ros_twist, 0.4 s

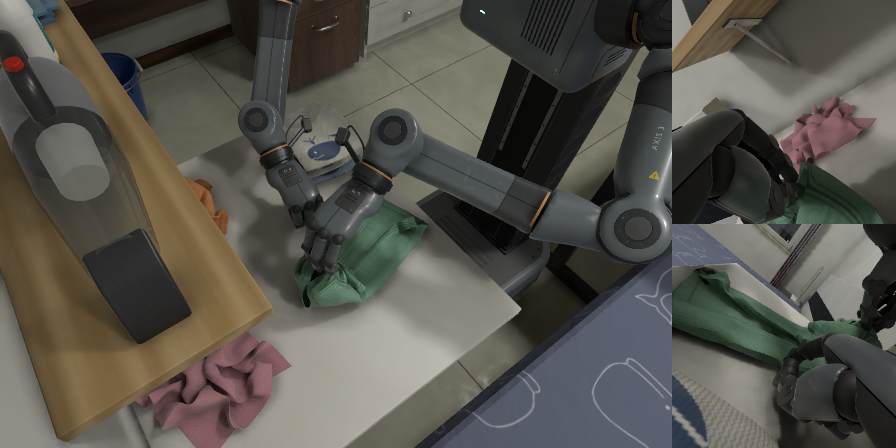R 545 -34 736, 2 27 -96, 8 96 27, 0, tips 35 78 94, 30 110 121, 6 40 65, -13 37 59. L 609 95 850, 33 9 -94, -90 -27 -34, 0, tips 17 -42 122, 24 -57 124, 6 -55 124, -13 -53 121. Base. Camera 816 426 1496, -33 -47 -82, -81 58 0

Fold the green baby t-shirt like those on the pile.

right_twist: {linear: {x: 0.000, y: 0.000, z: 0.000}, angular: {x: 0.00, y: 0.00, z: 0.00}}
right_gripper: {position: 0.000}
right_thumb: {thumb_x: 0.000, thumb_y: 0.000, thumb_z: 0.000}
right_index: {index_x: 0.000, index_y: 0.000, index_z: 0.000}
right_middle: {middle_x: 0.000, middle_y: 0.000, middle_z: 0.000}
right_ring: {ring_x: 0.000, ring_y: 0.000, ring_z: 0.000}
left_twist: {linear: {x: -0.112, y: -0.037, z: 0.053}, angular: {x: 0.11, y: -0.37, z: 0.00}}
left_gripper: {position: 0.000}
left_thumb: {thumb_x: 0.000, thumb_y: -0.003, thumb_z: 0.001}
left_index: {index_x: 0.000, index_y: 0.000, index_z: 0.000}
left_middle: {middle_x: 0.000, middle_y: 0.000, middle_z: 0.000}
left_ring: {ring_x: 0.001, ring_y: 0.005, ring_z: 0.000}
cmd_vel: {linear: {x: 0.000, y: 0.000}, angular: {z: 0.000}}
